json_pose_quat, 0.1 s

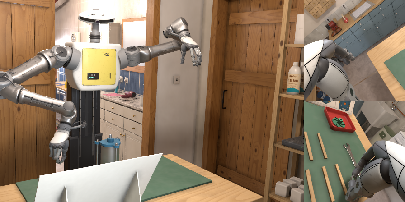R 473 -354 86, 0 -1 -100, 68 -73 1, 1, tips 18 38 122, 19 63 124, 7 47 73, -11 44 65. L 521 339 553, 0 0 -100, -100 0 0, 104, tips 9 10 133, 25 -112 135, 7 -113 135, -11 -113 131. Base. Camera 1878 -829 626, -81 56 -16, 56 83 4
{"right": {"position": [0.473, -0.354, 0.086], "rotation": [0.004, 0.930, 0.367, 0.000], "gripper": 0.001, "thumb": [0.018, 0.038, 0.122], "index": [0.019, 0.063, 0.124], "middle": [0.007, 0.047, 0.073], "ring": [-0.011, 0.044, 0.065]}, "left": {"position": [0.521, 0.339, 0.553], "rotation": [0.001, 0.707, -0.707, -0.001], "gripper": 0.104, "thumb": [0.009, 0.010, 0.133], "index": [0.025, -0.112, 0.135], "middle": [0.007, -0.113, 0.135], "ring": [-0.011, -0.113, 0.131]}, "base": [0.000, 0.000, 0.000]}

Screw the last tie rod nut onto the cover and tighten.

{"right": {"position": [0.479, -0.337, 0.138], "rotation": [-0.002, 0.874, 0.485, -0.001], "gripper": 0.000, "thumb": [0.018, 0.043, 0.120], "index": [0.020, 0.057, 0.121], "middle": [0.007, 0.048, 0.071], "ring": [-0.011, 0.045, 0.063]}, "left": {"position": [0.521, 0.340, 0.553]}}
